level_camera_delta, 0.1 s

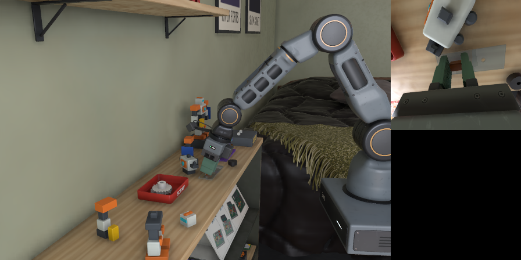R 34 389 1037, -32 94 11, 35 1 93, 21. Camera 414, 0 25 97, 100 2 0

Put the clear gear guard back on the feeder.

R500496500500500500480
